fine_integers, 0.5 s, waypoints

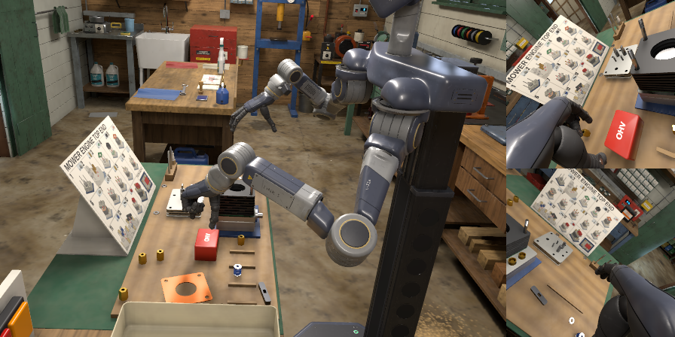R 393 -271 227, 0 0 -100, 100 9 0, 96, tips 15 -26 115, 21 120 115, 4 121 117, -12 121 112, -28 116 93. L 532 183 136, 3 1 -100, -76 65 -1, 34, tips 16 -14 125, 16 -83 127, 6 -43 73, -10 -40 65, -21 -39 59. Base. Camera 456 1158 722, -4 -91 -41, -100 2 6
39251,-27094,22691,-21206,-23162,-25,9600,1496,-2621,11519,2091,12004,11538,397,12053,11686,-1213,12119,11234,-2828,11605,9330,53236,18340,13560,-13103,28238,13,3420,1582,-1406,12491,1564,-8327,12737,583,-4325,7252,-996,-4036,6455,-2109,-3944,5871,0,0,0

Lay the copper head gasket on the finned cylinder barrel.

39253,-27096,22680,-21202,-23160,-21,9600,1500,-2643,11508,2087,12035,11522,403,12009,11689,-1220,12100,11243,-2865,11719,9216,57432,25753,7500,-18005,25521,-30,3980,1469,-895,11532,1480,-8385,11586,581,-4369,7414,-1001,-4003,6610,-2136,-3884,5882,-2,3,0
